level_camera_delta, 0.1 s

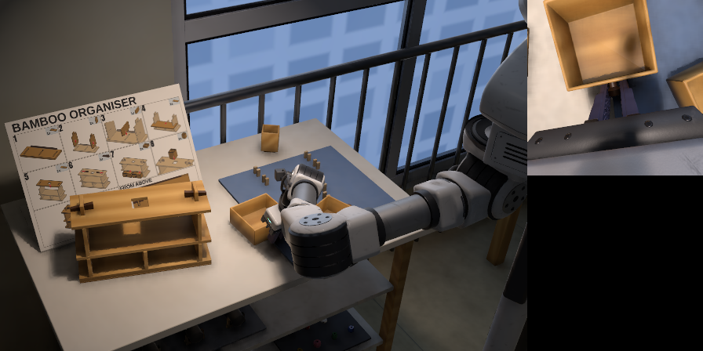R 67 1056 1252, -23 92 32, 81 0 58, 16. Base. Camera 1081, 2 58 82, 100 -3 0

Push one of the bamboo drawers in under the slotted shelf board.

R501488494500501500484 B500500500
